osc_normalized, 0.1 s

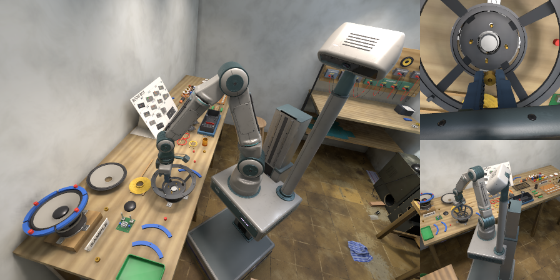R 369 -209 120, 0 0 -100, 59 80 0, 14. Base. Camera 630 359 848, -52 -60 -62, -80 59 10

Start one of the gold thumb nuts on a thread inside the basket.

[-0.008, -0.003, -0.063, 0.000, 0.000, 0.000, 1.00, 0.000, 0.000, 0.000]
